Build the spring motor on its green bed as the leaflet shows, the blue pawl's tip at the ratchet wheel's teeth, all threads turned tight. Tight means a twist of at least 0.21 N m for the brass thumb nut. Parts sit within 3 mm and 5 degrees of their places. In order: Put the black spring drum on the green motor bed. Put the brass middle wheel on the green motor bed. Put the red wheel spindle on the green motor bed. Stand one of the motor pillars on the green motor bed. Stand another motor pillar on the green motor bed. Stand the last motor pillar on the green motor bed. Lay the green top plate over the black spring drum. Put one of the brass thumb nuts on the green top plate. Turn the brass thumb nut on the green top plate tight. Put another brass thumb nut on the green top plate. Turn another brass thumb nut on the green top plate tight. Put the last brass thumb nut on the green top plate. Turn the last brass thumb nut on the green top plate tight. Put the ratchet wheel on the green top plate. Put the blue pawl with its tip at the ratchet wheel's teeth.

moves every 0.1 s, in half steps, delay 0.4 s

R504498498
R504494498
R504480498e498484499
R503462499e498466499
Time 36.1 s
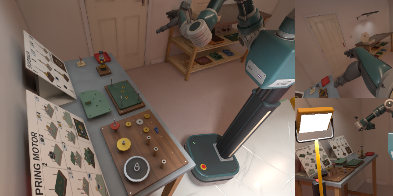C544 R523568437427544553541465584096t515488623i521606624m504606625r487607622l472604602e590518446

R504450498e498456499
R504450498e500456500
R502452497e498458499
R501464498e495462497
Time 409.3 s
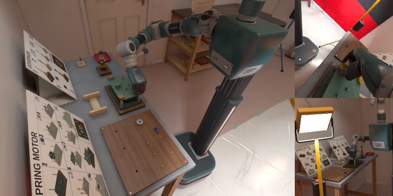C544 R500646408500600500555500416011t509528623i516562625m506545562r490543556l478542551e521601498

R503498497501528501500t516543478
R501498499501522501500
R501498499500514500500
R501498499500512500500t517543477i508459475
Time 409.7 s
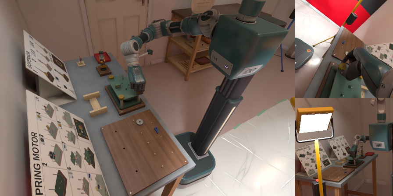C544 R500646408500600500537499407010t509528623i517562625m506545562r490543556l478542551e523600502

R501498499501510501500
R501498499500510503500t518544477
R501498499500512500500t518544477i508460476
R501498499500512500500
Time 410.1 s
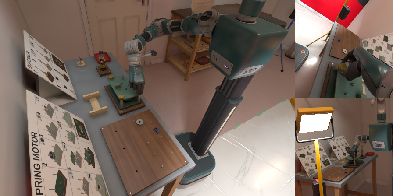C544 R500646408500600500523500403010t509528623i517562625m506545562r490543556l478542551e525599505

R501498499501510501500
R501498499501510501500
R501498499500512500500t518544476i509460477
R501498499500512500500
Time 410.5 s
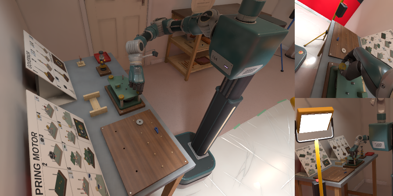C544 R499646408500600499515499401011t510528624i517562625m506545562r490543556l478542551e526599506

R501498499500512500500
R503500500500498500500
hold
hold
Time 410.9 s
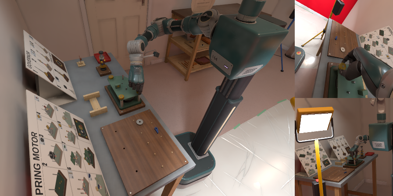C544 R499646408500600500509500400011t511528624i516562625m506545562r490543556l478542551e527598506

R504498499
hold
Rt511531488i505472488
Rt503508498i501493498
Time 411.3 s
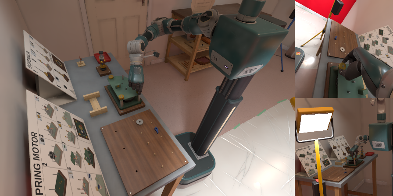C544 R499646408500600499509499400011t513528624i515563625m506545562r490543556l478542551e527598506

Rt500499500i500501500
Rt500499500i498501500
Rt501499500i499502500
Rt502498500i500502500
Rt502494500i500507500m500500502r500499502l500499501
Rt502490500i500511500m500497504r500496504l501498505
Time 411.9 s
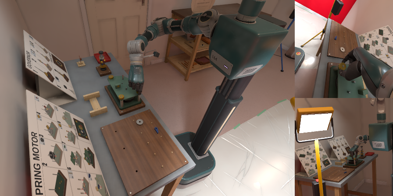C544 R499646408500600500509500400014t512526624i516565625m506545562r490543556l478542551e527598506

Rt502494500i500508500m500499508r500499505l500499503
Rt501498500m500498508r500499503l501499506
Rm500500506r500501505l501499504
Rm500500504
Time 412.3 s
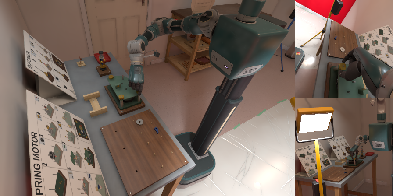C544 R499646408500600500508500400020t514522624i515569625m506545563r490543557l478541552e527598507

Rl500500502
Rm500501502r500500502l500500501
hold
Rr500499501
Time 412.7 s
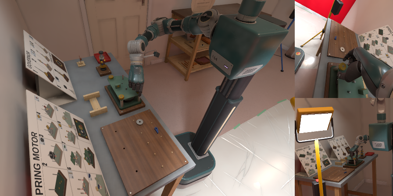C544 R499646408500600500508500400026t515518624i515575625m506543572r490541563l479539558e527598507

Rr500499501
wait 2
Rt500499501i500502501
Rt500491502i499511502
Rt500480501i500521500
Rt500474499i500525498
Rt500478497i500519496
hold
Ri500504499
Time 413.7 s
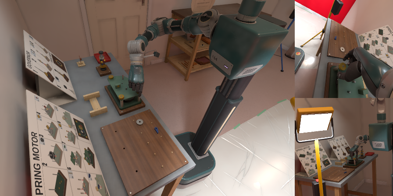C544 R499646408500600500508500400031t515516625i515579627m506544574r490540566l479539559e527598507

hold
hold
R501490499t500501500i500498500
R503478497t500506501i500493502
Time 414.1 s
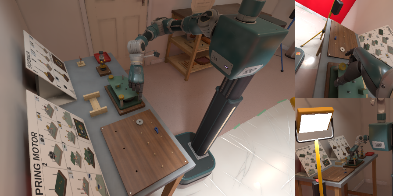C544 R499646408500600500508500400070t515489623i515604624m506544574r490540566l479539559e527598507

R503470492499500504500t500512501i500489501
R506468483496500507500t500514501i500485499
R507472470491498511500t500513496i500487495
R509480458490496515500t500512489i500488487
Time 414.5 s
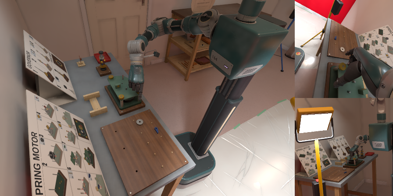C544 R499646408500600500508500400072t515488623i515605624m506544574r490540566l479539559e527598506

R509486449487496518500t501513483i501488484
R509488446487496518500i501491488
R509492449489498517500i501497494
R509496452493498513500t499502499i500499500
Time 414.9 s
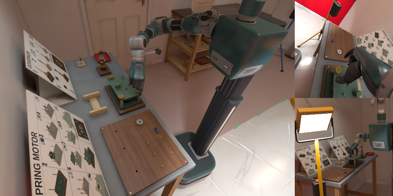C544 R499640405495600496509497400048t515503624i515589623m506544574r490540566l479539559e526597506

R507500453500496503500t500510498i501492498m500500497r500500498l500500498
R506506452506496494500t500501500i500498500m500499500r499500500l501500500
R502526451509498489500t500506498i501493498m500500498r500500498l500500499
R503550452510498485500t500497500i499504501m500500502r500500501l500500501
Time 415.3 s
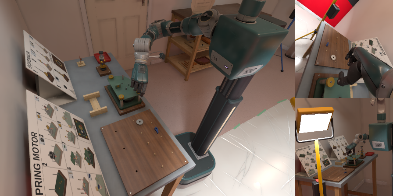C544 R500637394483598488512490401029t516516608i516576608m506544574r490540566l479539559e523601501

R503570455511498483500
R505580456511498486500
R504576462511498489500t500498500i500502500
R504564470509498492500
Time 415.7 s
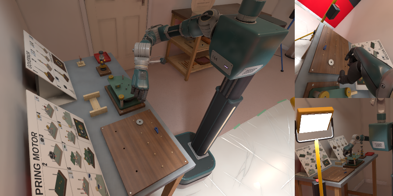C544 R501639384486598490514492401023t516520607i517572607m506543573r490540565l479539559e518607491

R503544483503498494500
R503528492
R503514494500500500500
hold
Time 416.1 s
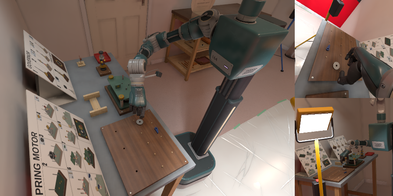C544 R502655375497600498515499401026t516518607i516576608m506544575r490540566l478539559e516614478

hold
hold
hold
hold
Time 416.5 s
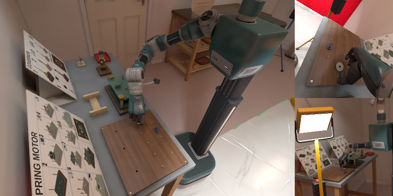C544 R502662373500600500516500401027t516518607i516576608m506544575r490540566l478539559e517617475

hold
hold
R503498500
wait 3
R501508499501500499500
R501518499
R501528499
R501530499
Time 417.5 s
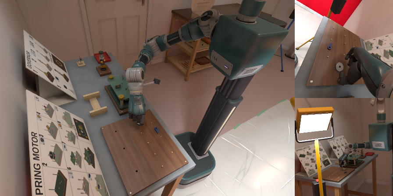C544 R502662373500600500516500401027t516518607i516576608m506544575r490540566l478539559e517617475

R503526500
R503520500
R503512500
hold
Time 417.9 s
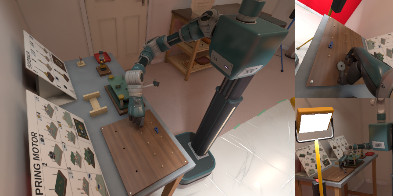C544 R501667373501600500516500401027t516518607i516576608m506544575r490540566l478539559e517618474

hold
hold
R503500497t501505500i501495500
hold
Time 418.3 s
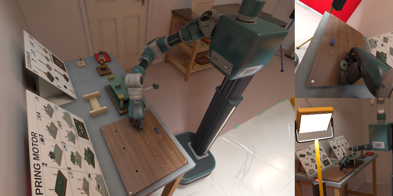C544 R501670373501600500516500401027t516518607i516576608m506544575r490540566l478539559e518620474

Ri500495500
Ri500495500
Ri500495500
Rt500499500i501495500
Rt499499499i500498499m500500499
R503502500t500503498i501497498m500500497r500500498l501500499
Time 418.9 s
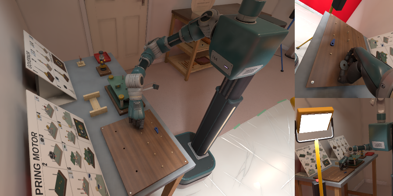C544 R502670373501600500516500401020t517522607i517571608m506544575r490540566l478539559e518620474

Rt500506498i501496498r500500497l501500497
R501502499m500500497
R503502497t501506499i501493498m500500497r500500497
R503504497t500505499m500500497r500500497l501500498
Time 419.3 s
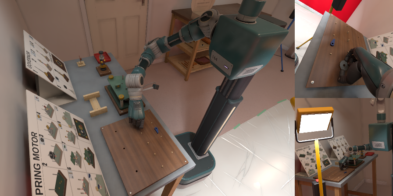C544 R502670373501600500516500401019t517521607i517567608m506544574r490540566l478539559e518620474

Rm500500497l501501498
Rm500500497r500500497l500501498
R503502500m500500497l500500498
Rm500500497r500501497l500500498
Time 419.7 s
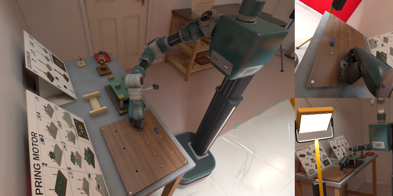C544 R502671373501600500516500401017t517524606i518568607m506544571r490540563l479539556e518620474

hold
Rm500500497l500501498
hold
Rm500501498r499501499
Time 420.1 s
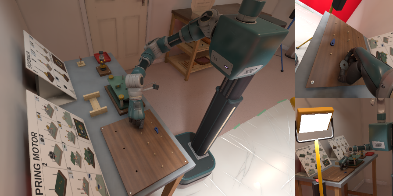C544 R502671373501600500516500401017t517524607i518568607m506544566r490540559l479540554e518620474

hold
hold
Rr500501499l500501499
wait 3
R503492500
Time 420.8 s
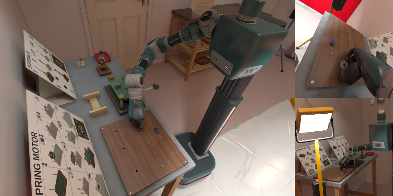C544 R502671373501600500516500401017t517524607i518568607m506545563r490542556l478541551e518620474

R501478501
R499462507
R494454514
R489444525500498500500
R484434535
R478424547500498500500
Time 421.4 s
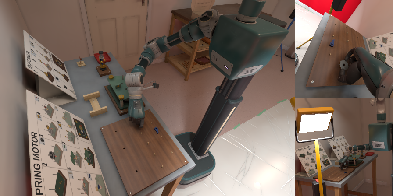C544 R501668373501600500516500401017t517524607i517568608m506545563r490542556l478542551e518619474

R476424552501498499500
R473436555501496499500
R476454555
R476476552500498500500
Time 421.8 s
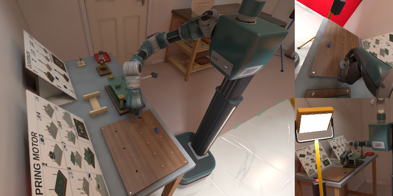C544 R499657378500600500517500401017t517524607i517568608m506545563r490542556l478542551e516614479

R476492552500498500500
R471500562500496500500
R466498573501496501500
R467500572501496501500
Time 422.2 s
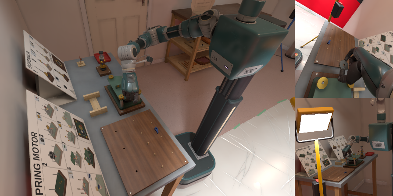C544 R493644390501600500519500402017t517524607i517568608m506545563r490542556l478542551e516606487

R473502561501494499500
R481506538501496499500
R490508518
R497508508
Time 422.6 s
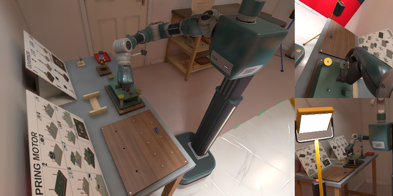C544 R485643405500600500521500402017t517524607i517568608m506545563r490542556l478542551e519602495

R500504506
hold
hold
hold
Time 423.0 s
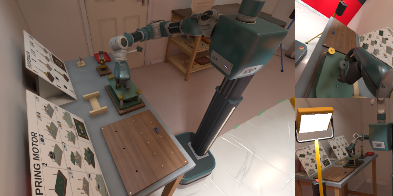C544 R482645413501600501523500403017t517524607i517568608m506545563r490542556l478542551e521601499

R503502497
R501506499
R501510499
R501510499
R503510500
R503510500
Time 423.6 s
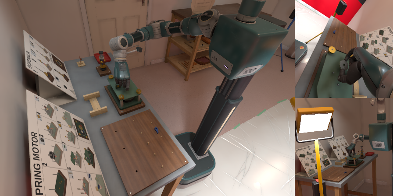C544 R481645413501600501523501403017t517524607i517568608m506545563r490542556l478542551e522601500

R503510500
R503508497
R503508497
R503510497
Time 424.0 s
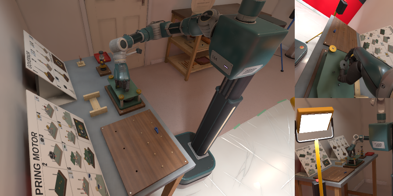C544 R481648413501600501523501403017t517524607i517568608m506545563r490542556l478542551e522602499

R501512499
R503510500
R501498499
hold
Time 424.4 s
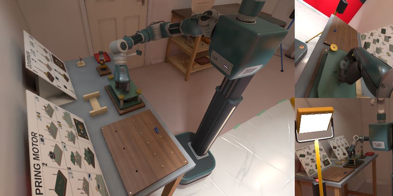C544 R481650413501600501523501403017t517524607i517568608m506545563r490542556l478542551e522602499

hold
R504500499
hold
hold
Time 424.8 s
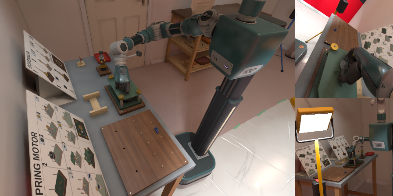C544 R481651413501600501523500403017t517524607i517568608m506545563r490542556l478542551e522603499

Rt501505498i501493498r500501500
Rt500502499i500497499
Rt500499500i500500501r500499500
Ri500501500r500499500
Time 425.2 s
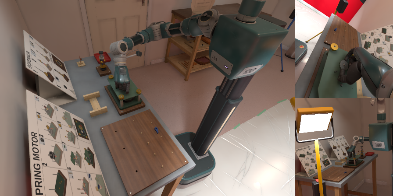C544 R481651413501600501523501403017t517524607i517568608m506545563r490542556l478542551e522603499

Rt499498500i500502500
Rt499498500i500503500
Rt499496500i499504500
Rt498494500i499508500m500499505r500498502l500499501
Rt499496500i498508500m500499506r500499506l501498505
Rt500499500i499507500m500501507r500499505l500498504
